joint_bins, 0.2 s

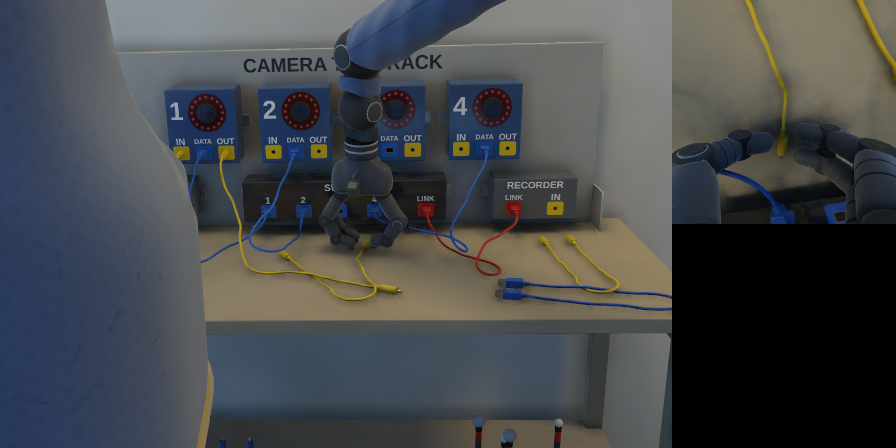R joints 90 44 -114 81 -61 -2 59, 883 -412 813, 12 -2 -99, 36 93 3, 23, tips 0 -24 158, 15 22 160, -15 22 160. Torso joints 749. Camera -501 -284 1294, 95 -5 -30, -6 -100 -3

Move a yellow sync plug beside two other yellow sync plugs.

127 128 128 127 129 128 128 39 128 128 128 128 128 128 128 128 128 128
